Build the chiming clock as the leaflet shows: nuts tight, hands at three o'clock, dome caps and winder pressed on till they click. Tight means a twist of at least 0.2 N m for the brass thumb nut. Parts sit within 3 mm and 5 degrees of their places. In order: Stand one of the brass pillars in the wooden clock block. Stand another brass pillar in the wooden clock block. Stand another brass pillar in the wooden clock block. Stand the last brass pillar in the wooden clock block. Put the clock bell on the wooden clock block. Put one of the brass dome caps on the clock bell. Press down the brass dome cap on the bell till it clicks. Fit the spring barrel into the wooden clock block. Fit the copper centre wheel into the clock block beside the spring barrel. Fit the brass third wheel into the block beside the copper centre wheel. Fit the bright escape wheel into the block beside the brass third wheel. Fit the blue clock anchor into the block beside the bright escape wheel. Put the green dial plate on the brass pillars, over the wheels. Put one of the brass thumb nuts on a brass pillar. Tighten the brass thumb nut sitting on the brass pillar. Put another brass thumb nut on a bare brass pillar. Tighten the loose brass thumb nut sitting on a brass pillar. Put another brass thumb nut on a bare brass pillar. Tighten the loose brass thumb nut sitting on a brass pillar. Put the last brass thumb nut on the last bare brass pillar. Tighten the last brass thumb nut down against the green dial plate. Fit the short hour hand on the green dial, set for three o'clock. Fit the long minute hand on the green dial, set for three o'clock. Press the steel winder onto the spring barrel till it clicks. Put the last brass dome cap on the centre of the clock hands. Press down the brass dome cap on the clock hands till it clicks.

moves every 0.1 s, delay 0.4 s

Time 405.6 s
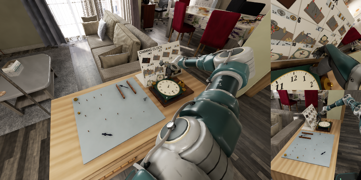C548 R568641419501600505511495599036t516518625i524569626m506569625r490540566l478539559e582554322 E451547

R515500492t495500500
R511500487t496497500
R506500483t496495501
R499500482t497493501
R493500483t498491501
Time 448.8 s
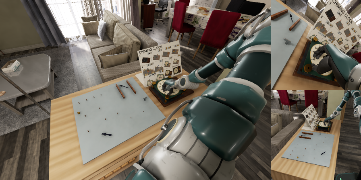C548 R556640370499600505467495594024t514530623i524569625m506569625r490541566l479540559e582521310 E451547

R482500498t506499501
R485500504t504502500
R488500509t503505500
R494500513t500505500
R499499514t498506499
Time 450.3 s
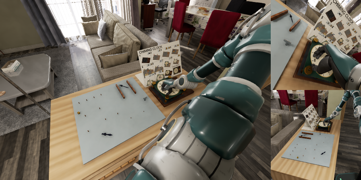C548 R555640371499600505467495594025t513529624i524569625m506569625r490541566l479540559e581521312 E451547

R485500493t506497501
R483499498t507500500
R484499505t508503500
R487499510t506507499
R493500513
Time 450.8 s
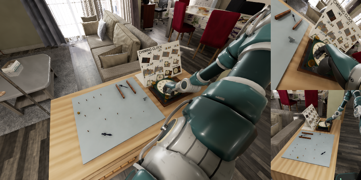C548 R555640364499600505467495594032t509522624i524569625m506569625r490541566l479540559e580519311 E451547

R499500514t500506499
R505500513t499504500
R509499510t497503500
R512499505t496501500
R514499499t496499500
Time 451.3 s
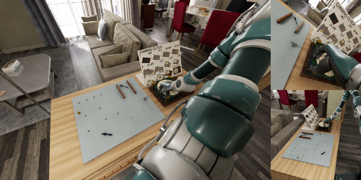C548 R549640367499600505467495594031t519523624i524569625m506569625r490541566l479540559e577519314 E451547

R513500494t497497500
R511500489t497495501
R505500485t498494501
R500500483t499493501
R493500483t501492501e502499498
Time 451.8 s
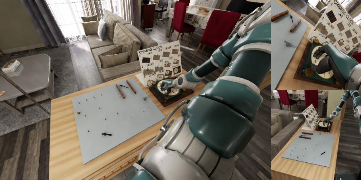C548 R553640372499600505467495594024t517530624i524569625m506569625r490541566l479540559e580521313 E451547

R489500486t503492501e499500501
R484499492t506495501
R483499498t507499501
R484500505t505502501
R487500510t504505500
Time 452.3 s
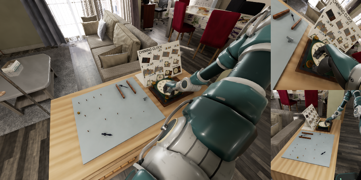C548 R556640366499600505467495594029t510525624i524569625m506569625r490541566l479540559e581519310 E451547

R493500513t501506500
R499499513t499507499
R505499512t498505499
R510499510t496504499
R513500505
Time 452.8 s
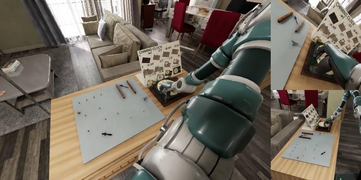C548 R549640366499600505467495594035t518518625i524569625m506569625r490541566l479540559e578519314 E451547

R514500500t495499500
R513500493
R510500488t497496500
R505499485t499495501
R500499483t500493501
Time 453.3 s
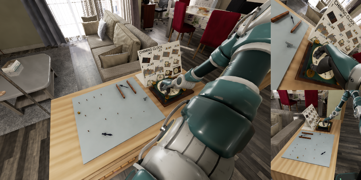C548 R552640372499600505467495594026t517528624i524569625m506569625r490541566l479540559e579521313 E451547

R494500483t502492501
R490501484499500500500t503492501
R492500488497500500500t505495501
R496500492495500499500t506498501
R500500495t502502500
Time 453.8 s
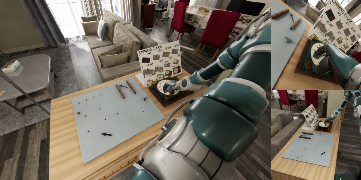C548 R556640367499600505467495594025t511529623i524569625m506569625r490541566l479540559e582520309 E451547

Rt500504500
hold
hold
hold
R498499502503500500500
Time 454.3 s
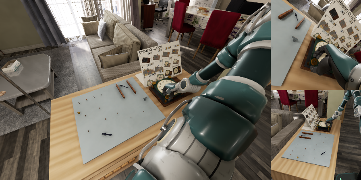C548 R555640362500600500467500594033t516521625i524569625m506569625r490541566l479540559e580518310 E451547

R496499505505500501500
R491500504e504508501
R487500504502500501500e500506504
R485500507t501504499
R487500511t502507499
R492499514t502509498
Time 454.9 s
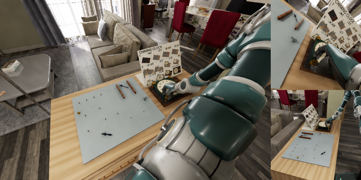C548 R554640363499600504467496594032t514522625i524569625m506569625r490541566l479540559e580518311 E451547

R498499515t500511498
R505499514t498509498e499504504
R510500511t497505499
R513499506t498501500
R513499500t499497501
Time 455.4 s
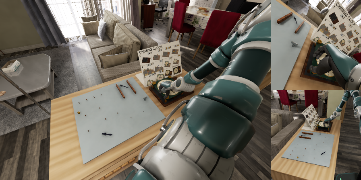C548 R549640368498600505467495594032t518522624i524569625m506569625r490541566l479540559e578519314 E451547

R513499494t500496501
R510500489t500495501
R505500485t500494501
R500500483
R494500483t502492502
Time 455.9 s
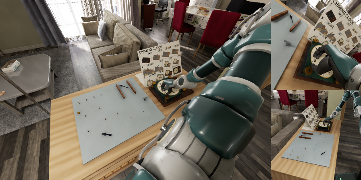C548 R554640371498600505467495594025t515529623i524569625m506569625r490541566l479540559e580521313 E451547

R489500486t504492502
R484500492
R482500498t507499500
R484500504t505502500
R488500509t503505499
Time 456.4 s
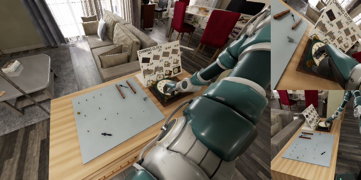C548 R556640366499600505467495594029t511525624i524569625m506569625r490541566l479540559e581519310 E451547

R494500513t501505500
R498499514t499506499
R504499512t498504500
R509499509t496504499
R513500505t496502500
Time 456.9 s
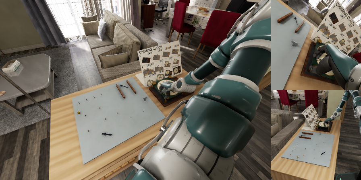C548 R549640366498600505467495594034t519520625i524569625m506569625r490541566l479540559e577518314 E451547

R515500500t495500500
R514500494t495497500
R510500488
R505500485t498495501
R500499484t500495501
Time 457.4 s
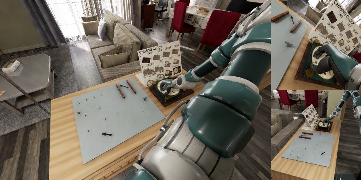C548 R552640372498600505467495594026t518528624i524569625m506569625r490541566l479540559e579520314 E451547

R494499485t502494501e501499498
R489500487t504494501
R484500492t506495501
R482500498t507499501
R484499505t506503500
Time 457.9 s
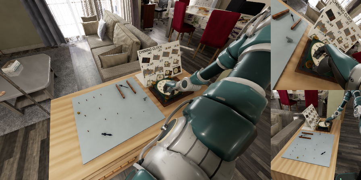C548 R556640366499600505467495594027t510526624i524569625m506569625r490541566l479540559e581520310 E451547

R487499510t504506499
R493499513t502506499
R498500514t499506499
R505500513
R509500509t497503500
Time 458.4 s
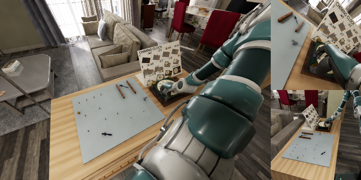C548 R550640365498600505467495594036t517518625i524569625m506569625r490541566l479540559e578518313 E451547

R513499505t496501500
R514499500
R513500493t496498500
R510500488
R505500485t498495501
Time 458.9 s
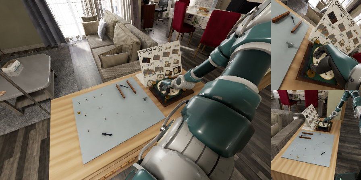C548 R551640371498600505467495594027t519527624i524569625m506569625r490541566l479540559e578520314 E451547

R501500483t500492501
R495499484t502494501
R490500485499500500500t504493501
R491500488497500499500t506496501
R496500492495500498500
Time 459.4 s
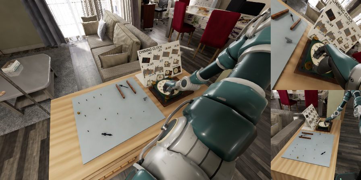C548 R556640368498600505467494594025t511529623i524569625m506569625r490541566l479540559e582520310 E451547

R500500495t502502500
Rt500503500
Rt499503500
hold
hold
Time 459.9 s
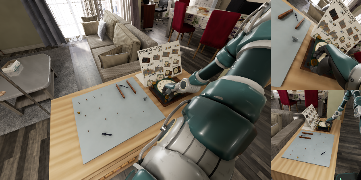C548 R554640362500600500467500594033t516521625i524569625m506569625r490541566l479540559e579518311 E451547

hold
R499499499500499500500
R499499499500495500500
R499499499500491500500
R500500499500489500500
R500500500500489500500
R499499499500489500500
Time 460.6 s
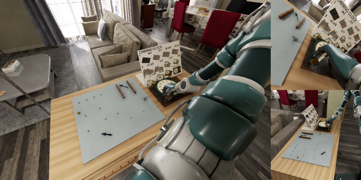C548 R554640362500600500466500594030t515524625i524569625m506569625r490541566l479540559e579517311 E451547

R499499499500488500500
R499499499500488500500
R499500500500489500500
R498500500500487500500e524539476
R497499500500481500500
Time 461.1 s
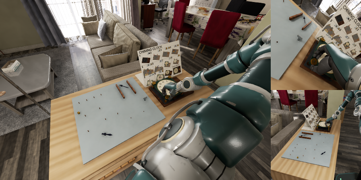C548 R555640362500600500448500586030t515524625i524569625m506569625r490541566l479540559e588523304 E451547

R496498500500474500500e515545484
R496498500500471501500e509540491
R498498500500465501500e502537504
R498499500500457501500
R499499500500450501500
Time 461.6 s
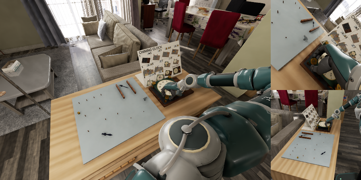C548 R555641362501600500428501569030t515524625i524569625m506569625r490541566l479540559e603542290 E451547

R499499500500448500500
R499498500500448500500
R499499499500448500500
R499499499499447500500
R499500499499447499500
